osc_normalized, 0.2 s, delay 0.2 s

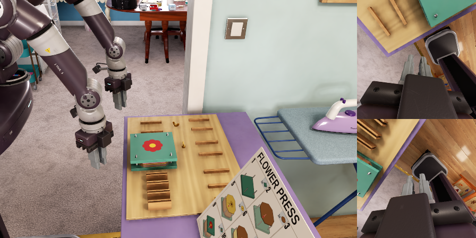R 392 -149 145, 1 0 -100, -61 -79 -1, 16. L 436 177 145, 1 0 -100, -62 -79 -1, 16. Base. Camera 534 -852 739, 10 84 -54, 99 -10 4

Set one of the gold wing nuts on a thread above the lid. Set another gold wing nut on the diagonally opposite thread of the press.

[0.021, -0.004, -0.009, 0.000, 0.000, 0.000, 0.67, 0.021, -0.004, -0.008, 0.001, 0.005, 0.000, 0.67, 0.213, -0.036, 0.138]
